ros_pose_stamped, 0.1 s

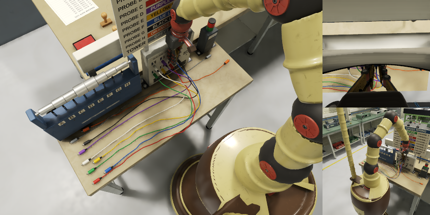R 584 -58 173, 6 0 -100, 2 -100 0, 13. Camera 146 345 986, 32 -25 -92, -58 -81 2
pose: {position: {x: 0.5840, y: -0.0583, z: 0.1728}, orientation: {x: 0.999, y: 0.010, z: 0.032, w: 0.000}}
gripper: {position: 0.0126}

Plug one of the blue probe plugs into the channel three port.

pose: {position: {x: 0.5816, y: -0.0584, z: 0.1737}, orientation: {x: 0.999, y: 0.009, z: 0.031, w: 0.000}}
gripper: {position: 0.0268}
